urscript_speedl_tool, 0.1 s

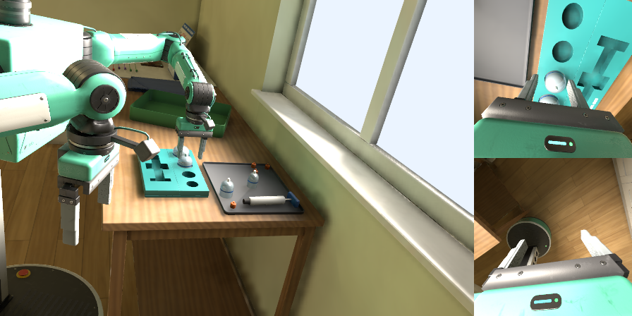R -169 391 555, 0 100 0, -11 0 -99, 110. L -53 565 1218, -1 100 0, -94 -1 -34, 59. Base. Camera 633, 7 41 91, 98 -18 0

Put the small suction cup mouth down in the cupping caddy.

speedl(in_tool([0.000, 0.000, 0.000, 0.00, 0.00, 0.00]), a=5) # right
rq_move(0) # right
speedl(in_tool([0.191, -0.108, -0.054, 0.02, 0.03, 0.00]), a=5) # left
rq_move(119) # left
set_base([0.000, 0.000, 0.00])
